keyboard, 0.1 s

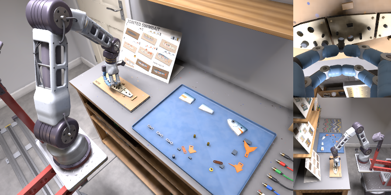R -279 751 847, -19 97 -15, 61 0 -79, 6, tips 19 -12 131, 18 10 131, -18 5 130, -18 -7 129. Base. Camera 806, -7 72 69, 100 9 0

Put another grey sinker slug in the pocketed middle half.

> f2 x6
